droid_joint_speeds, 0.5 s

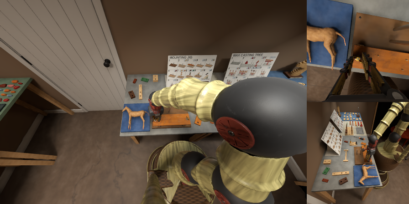R joints -29 -12 35 122 0 35 -165, 337 175 72, -1 0 -100, 24 -97 0, 31. Torso joints 175. Base. Head 0 58. Camera 42 193 802, 52 0 -85, 0 -100 0

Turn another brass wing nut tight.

[0.00, 0.00, 0.00, 0.00, 0.00, 0.00, -0.01, 0.95, 0.000, 0.000, 0.000, 0.000, 0.00, 0.00]
